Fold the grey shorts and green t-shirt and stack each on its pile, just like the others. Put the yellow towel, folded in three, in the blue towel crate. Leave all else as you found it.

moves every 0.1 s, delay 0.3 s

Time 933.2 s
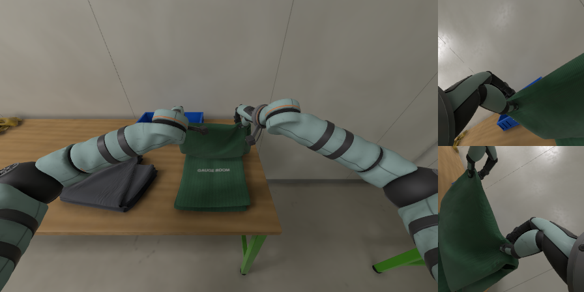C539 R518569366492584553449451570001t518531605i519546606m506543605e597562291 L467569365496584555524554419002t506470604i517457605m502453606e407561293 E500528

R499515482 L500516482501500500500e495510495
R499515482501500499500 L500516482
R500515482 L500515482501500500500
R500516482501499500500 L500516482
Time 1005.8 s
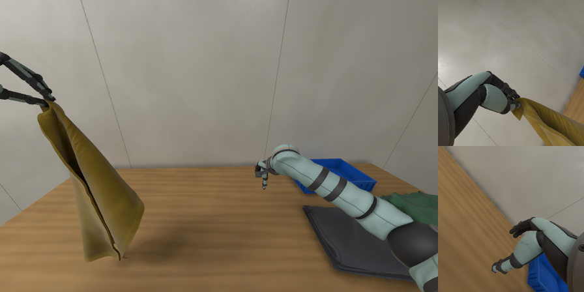C525 R542595372499599514490486598068t513499605i517580605m504580605e597574293 L415510325531573561467568435000t512470605i519458605m504458606e369554251 E500518

hold
hold
hold
hold
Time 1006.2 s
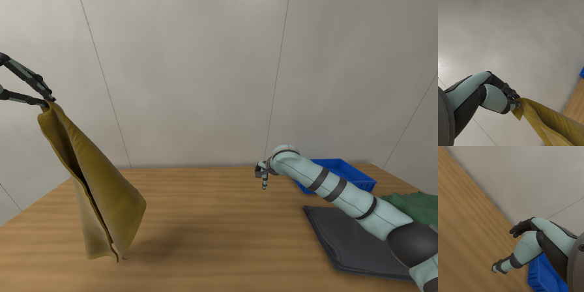C525 R542595372498599514490486598068t513499605i517580605m504580605e597574292 L416510325531573561467569435000t512470605i519458605m504458606e375562267 E500518

hold
hold
hold
hold
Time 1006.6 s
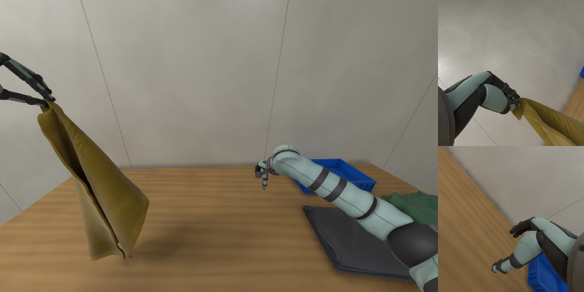C525 R542595373498599514490486598068t513499605i517580605m504580605e597574293 L416510325531573561467568435000t512470605i519458605m504458606e376562268 E500518

hold
R501496497501498500500t500503500i500496500m500496500 L506497499500502500500
R501493495501495500500i500497500m500498500 L512497499500505500500
R502491493501493501500t501513501i500491501m500495500 L515496499500506500500
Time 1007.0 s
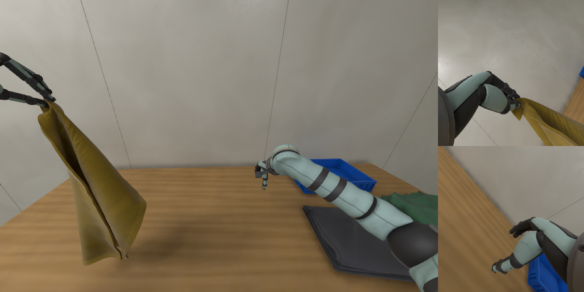C525 R542595372498599514490486598068t513499605i517580605m504580605e597574293 L415510325531573561467568435000t512470605i519458605m504458606e376562268 E500518

R501490493502492501500t500501500i500499500m500499500 L517496500500507501500
R502489493502491501500t500509500i500493500m500496500 L519496500500508501500e508498512
R501489492501490501500t499496499i500502499m500501500 L521495500500509500500e511499516
R501488491502489501500m500501500 L523495500500511500500
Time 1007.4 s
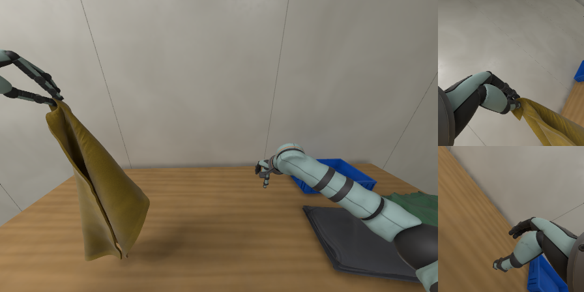C525 R542593371497599516482484597057t513506605i517574606m504576605e599574291 L420509325535573558462568437000t512470605i519458605m504458606e377561269 E500518

R501487490502488501500m500501500 L525495501500512500500
R501486490502487501500t500498500 L525495501500511500500
R501487491503486501500 L525495501500512500500
R501487492503487502500 L525496500500512500500
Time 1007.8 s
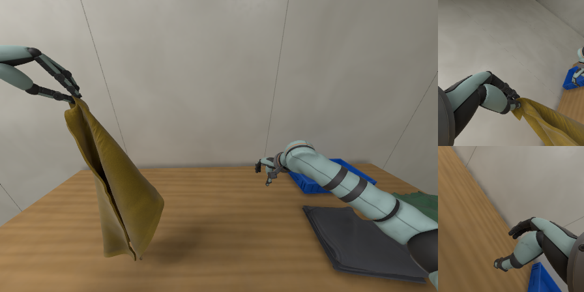C525 R542588368493598518467481592058t512504605i517575605m504576605e603573289 L430508326543574552453567443000t513470605i519458605m504458606e380560275 E500518

R501488492502487502500 L525496501500512500500
R500488492502487501500 L524496501499512500500e518498518
R500488493502487501500 L524496501499512500500e519499518
R500488493502487502500 L523496501500511500500e519499516
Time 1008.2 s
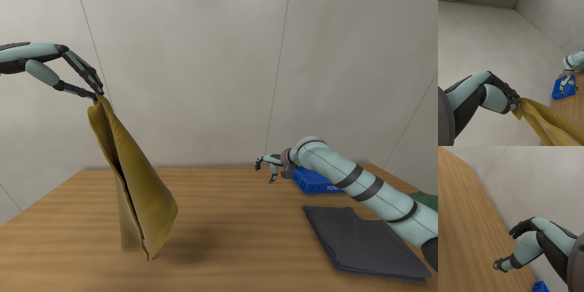C525 R542583364487597520449477583060t512503605i517575605m504576605e606572286 L441507326551574543443567453000t513470605i519458605m504459606e385558281 E500518

R500488494502487502500 L523497501500510500500
R499489493501486502500 L523497500500510500500
R498490493501486502500 L522497501500510501500
R498490495501487502500 L522497501500510501500
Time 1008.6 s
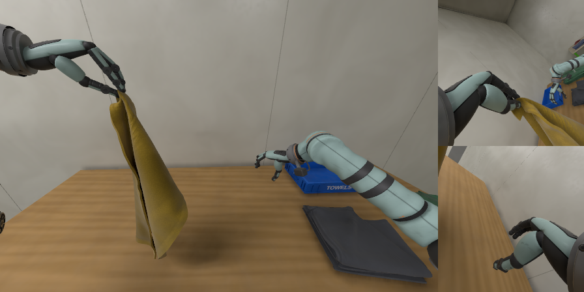C525 R542578361481596520434473570060t512503605i517575605m504576605e608572285 L452506327558575533435566463000t513470605i519458605m504459606e393557288 E500518

R498490495501487502500 L522497501500510500500
R497490494501487502500 L521497501500510500500
R497490495501487502500 L520497501500509500500
R497491495501487502500 L520497501500509500500
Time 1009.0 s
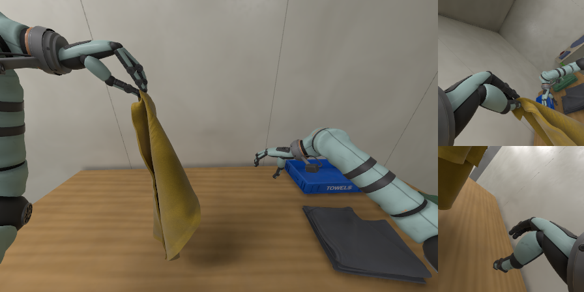C525 R541575360475595517423470556060t512503605i517575605m504576605e607572286 L461505328561576524430565472000t513470605i519458605m504459606e400555293 E500518

R497492495501488502500 L519498501500510500500
R497492496501489502500 L518498500500509500500
R496493496501489502500 L516498501500507501500
R496494496501490501500 L514498500501507501500
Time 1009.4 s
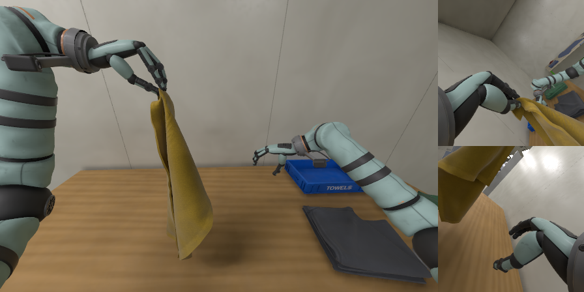C525 R539571357469594512413466537060t512503605i517575605m504576605e604572288 L472505329564576513426565484000t513470605i519458605m504459606e408553297 E500518

R497494497501492501500 L512498500500506500500
R497495498501493501500 L509498499500505500500
R498496498500494501500 L508498499500504500500
R499496498 L504498499
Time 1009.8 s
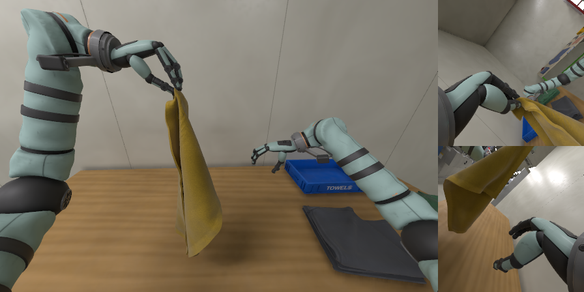C525 R538568356465593509410464522060t512503605i517575605m504576605e600571291 L479505329564577506424564493000t513470605i519458605m504459606e415551300 E500518

L501498499500501500500
hold
hold
hold
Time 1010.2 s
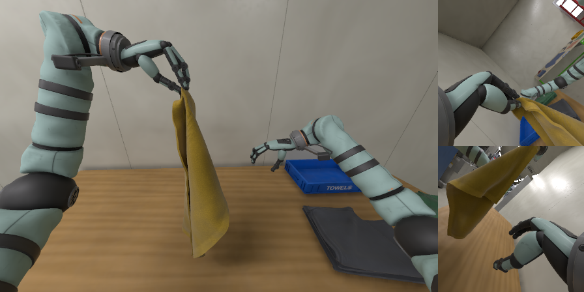C525 R537567356463593506409462516060t512503605i517575605m504576605e598569292 L481505330564577503423564496000t513470605i519458605m504459606e418550301 E500518

hold
hold
hold
hold
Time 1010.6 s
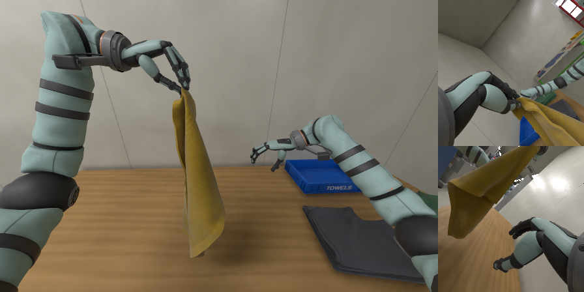C525 R537567356463593506409462516060t512503605i517575605m504576605e598569292 L482504330564577502423564497000t513470605i519458605m504459606e418549301 E500518

hold
L499499498
L498499498
hold
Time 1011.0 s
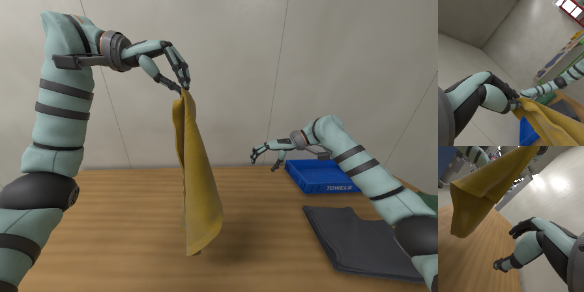C525 R537567356463593506409462516060t512503605i517575605m504576605e598569292 L482505330564577502423564497000t513470605i519458605m504459606e418549301 E500518

hold
hold
hold
hold
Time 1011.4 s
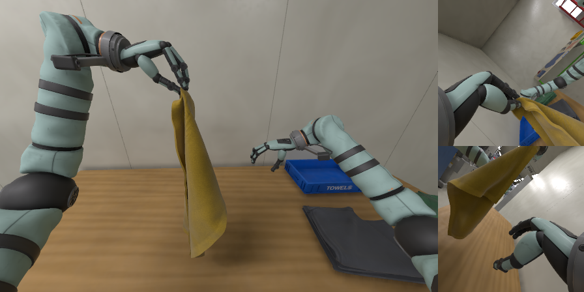C525 R537567356463593506409462516060t512503605i517575605m504576605e598569292 L481505330564577502423564497000t513470605i519458605m504459606e418550301 E500518

hold
hold
hold
hold
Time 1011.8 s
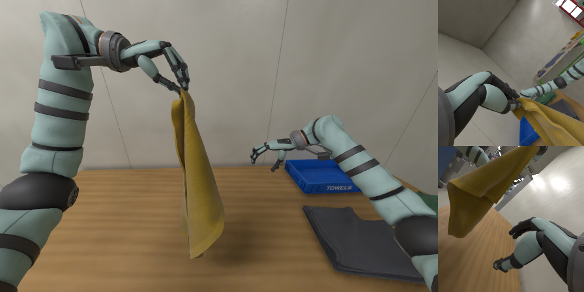C525 R537567356463593506409462516060t512503605i517575605m504576605e598569292 L481505330564577502423564497000t513470605i519458605m504459606e418550301 E500518

hold
hold
hold
hold
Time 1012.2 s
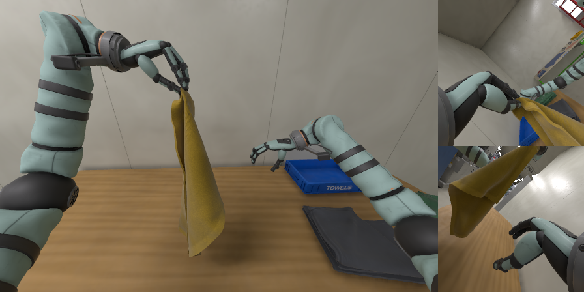C525 R537567356463593506409462516060t512503605i517575605m504576605e598569292 L481505330564577502423564497000t513470605i519458605m504459606e418550301 E500518

hold
hold
hold
hold
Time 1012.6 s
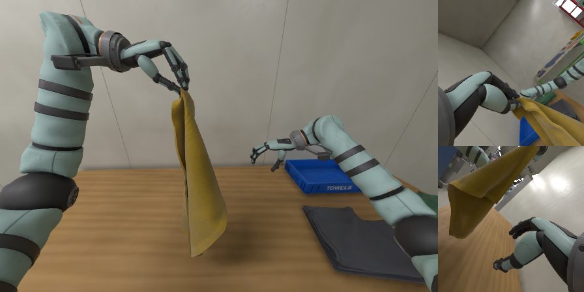C525 R537567356463593506409462516060t512503605i517575605m504576605e598569292 L481505330564577502423564497000t513470605i519458605m504459606e418550301 E500518

hold
hold
hold
hold
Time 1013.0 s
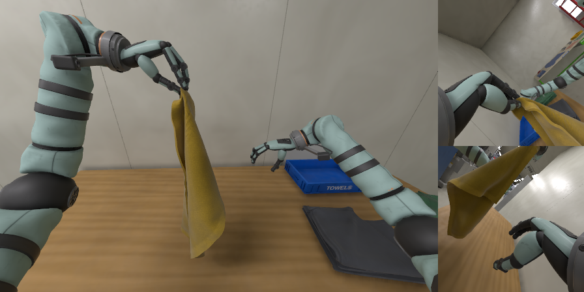C525 R537567356463593506409462516060t512503605i517575605m504576605e598569292 L481505330564577502423564497000t513470605i519458605m504459606e418550301 E500518

hold
hold
hold
hold
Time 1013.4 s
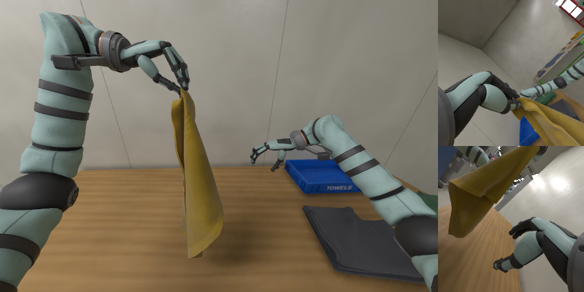C525 R537567356463593506409462516060t512503605i517575605m504576605e598569292 L481505330564577502423564497000t513470605i519458605m504459606e418550301 E500518

hold
hold
hold
hold
